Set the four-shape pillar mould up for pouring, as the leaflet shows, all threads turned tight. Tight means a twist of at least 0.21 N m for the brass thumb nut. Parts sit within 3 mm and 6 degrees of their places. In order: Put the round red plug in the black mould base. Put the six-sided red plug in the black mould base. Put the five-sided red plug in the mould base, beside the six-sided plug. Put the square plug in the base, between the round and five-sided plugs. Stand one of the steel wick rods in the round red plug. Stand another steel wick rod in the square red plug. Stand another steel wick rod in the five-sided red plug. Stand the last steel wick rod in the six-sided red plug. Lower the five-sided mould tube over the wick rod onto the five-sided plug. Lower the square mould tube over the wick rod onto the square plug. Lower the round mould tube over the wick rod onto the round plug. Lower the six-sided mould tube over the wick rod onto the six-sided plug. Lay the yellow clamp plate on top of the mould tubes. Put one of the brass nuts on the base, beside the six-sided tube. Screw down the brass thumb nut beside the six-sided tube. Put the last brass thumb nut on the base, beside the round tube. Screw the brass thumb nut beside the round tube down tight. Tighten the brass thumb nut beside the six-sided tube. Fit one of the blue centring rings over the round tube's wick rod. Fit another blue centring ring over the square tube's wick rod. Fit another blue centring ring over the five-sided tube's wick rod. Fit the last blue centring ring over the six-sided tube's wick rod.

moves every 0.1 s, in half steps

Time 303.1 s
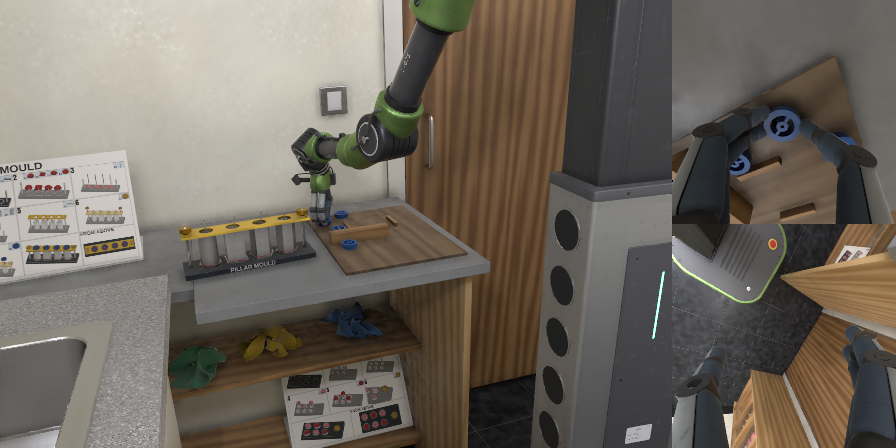C519 R636618526480595523427469561126t500425646i512574647m488574647e696545465 L481622618500600500531500595032t500524645i512477647m488475647e520549529

L502492498t500488497
L502482498
L491464489500494500500
L472444476496484502500
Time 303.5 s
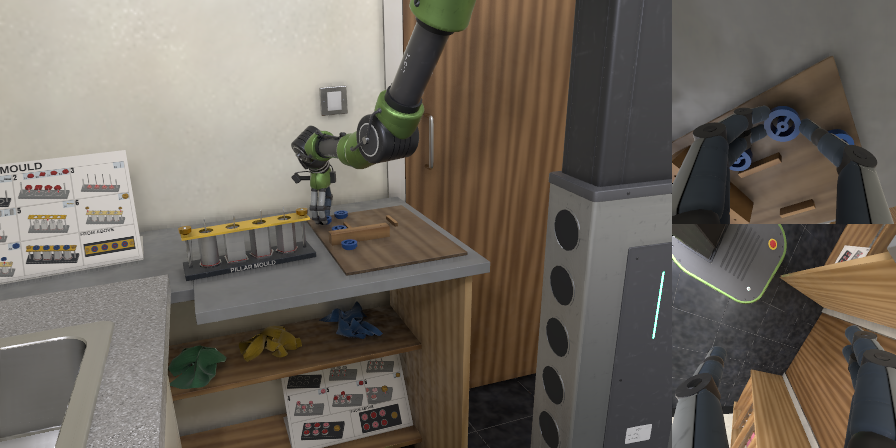C519 R636618526480595523427469561126t500425646i512574647m488574647e696545465 L481620618500600500531500595032t500525645i512477647m488475647e521549528

L447426460494472503500
L430416446492462505500
L415418435494458505500
L407426430494454503500
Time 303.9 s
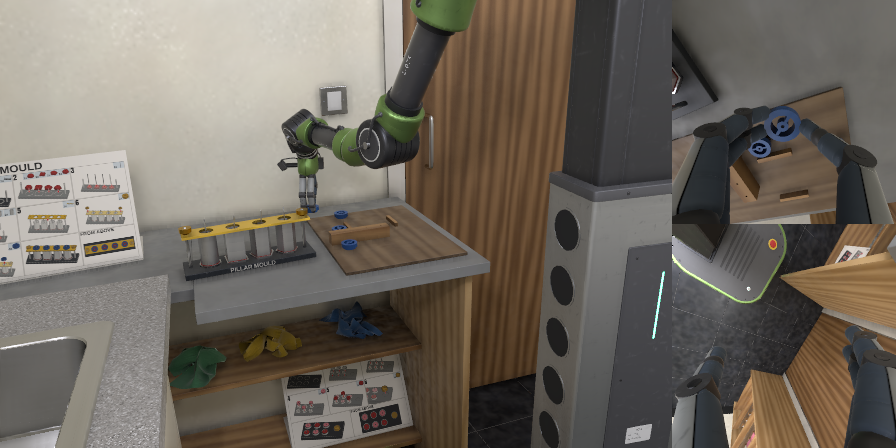C519 R636618526480595523427469561126t500425646i512574647m488574647e696545465 L471608610498600496513504599032t500525645i512477647m488475647e520551524

L400438426494454503500
L396446423494454501500
L392450421496454502500
L390454417500454500500
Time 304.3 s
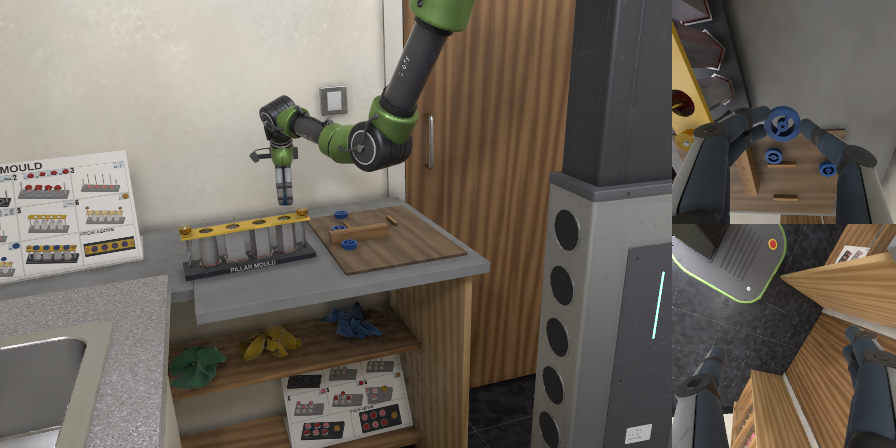C519 R636618526480595523427469561126t500425646i512574647m488574647e696545465 L455598598498600493487507599032t500525645i512477647m488475647e515551521

L391458413502456500500
L391462409506456499500
L396468403506456499500
L402474398506454499500
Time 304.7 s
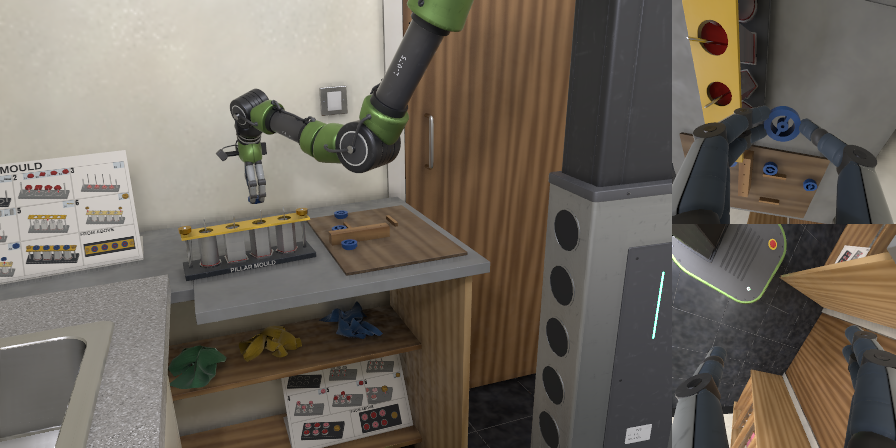C519 R636618526480595523427469561126t500425646i512574647m488574647e696545465 L439593586501600495466505594032t500525645i512477647m488475647e509550516

L411480392506454500500
L421486387506456502500
L437490392504460504500
L449492408502466504500
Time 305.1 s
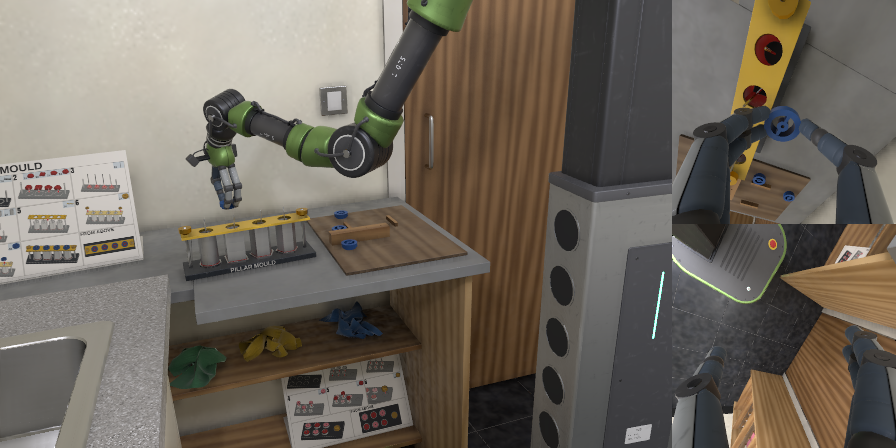C519 R636618526480595523427469561126t500425646i512574647m488574647e696545465 L423590567502600499441501581032t500525645i512477647m488475647e506551510

L467494433502476504500
L483496462500486502500
L495498484
hold
